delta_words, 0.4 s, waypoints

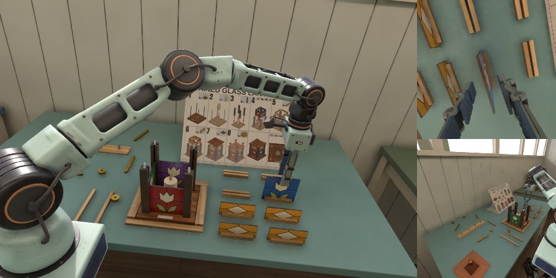R 283 545 725, 0 100 4, 7 -4 100, 42. Base. Camera 657, 4 51 86, 100 -8 0

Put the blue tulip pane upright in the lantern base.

R right 1 down 14 tipaway 0 B500500500
